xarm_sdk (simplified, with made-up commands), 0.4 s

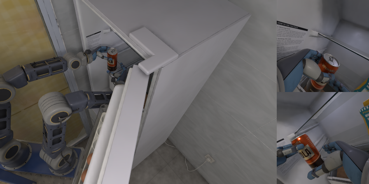R 667 -363 442, 69 71 -11, 72 -70 0, 81, tips 12 -8 104, 18 86 105, 3 87 105, -10 87 103. L 708 -331 504, 10 -96 -27, -99 -11 0, 51, tips 12 -8 105, 18 -72 105, 3 -72 105, -11 -70 102. Camera -19 -483 1230, 57 -3 -82, 9 -99 10
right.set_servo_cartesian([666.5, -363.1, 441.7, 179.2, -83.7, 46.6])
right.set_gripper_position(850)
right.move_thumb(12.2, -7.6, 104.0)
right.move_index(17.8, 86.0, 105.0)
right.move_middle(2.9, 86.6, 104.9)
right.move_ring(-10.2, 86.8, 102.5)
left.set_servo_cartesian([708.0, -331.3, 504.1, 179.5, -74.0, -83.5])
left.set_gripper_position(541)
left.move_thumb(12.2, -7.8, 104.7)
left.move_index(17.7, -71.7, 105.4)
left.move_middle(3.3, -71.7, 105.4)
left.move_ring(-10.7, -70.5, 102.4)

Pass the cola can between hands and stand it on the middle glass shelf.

right.set_servo_cartesian([653.0, -367.9, 435.3, 179.9, -83.7, 45.7])
right.move_thumb(12.2, -7.7, 104.0)
right.move_index(17.5, 87.0, 104.9)
right.move_middle(3.0, 87.4, 105.2)
right.move_ring(-10.1, 86.6, 102.6)
left.set_servo_cartesian([751.6, -374.2, 499.9, 179.2, -74.5, -80.3])
left.set_gripper_position(387)
left.move_thumb(14.0, -35.2, 99.4)
left.move_index(17.7, -56.7, 104.2)
left.move_middle(3.6, -63.0, 104.2)
left.move_ring(-10.4, -66.7, 102.2)
